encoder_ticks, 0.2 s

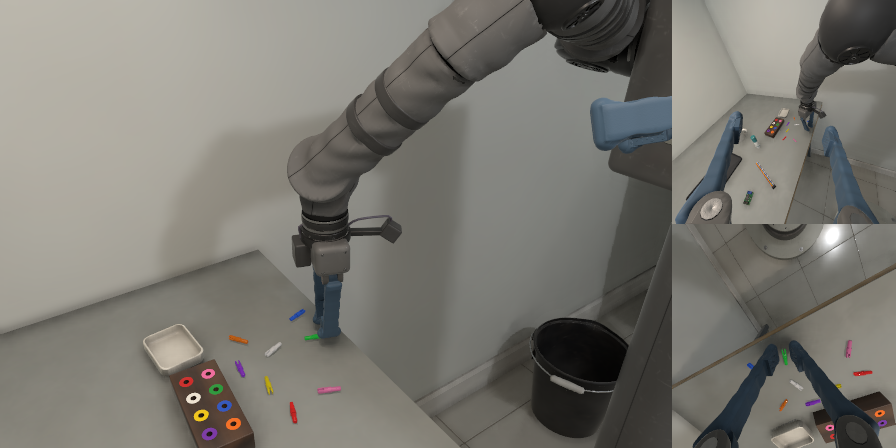R joints 111 -22 143 103 -92 -50 -29, 498 -322 30, 0 0 -100, 39 92 0, 17. L joints 77 53 -56 135 -114 53 -13, 450 11 420, 39 -85 -36, -90 -28 -33, 124. Camera 876 202 566, -52 -69 -49, -80 60 0
3310,1800,3679,3219,1007,1474,1722,17,2925,2656,1410,3585,747,2656,1898,124

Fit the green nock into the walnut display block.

3288,1811,3675,3194,1006,1476,1720,17,2925,2656,1410,3585,747,2656,1899,124
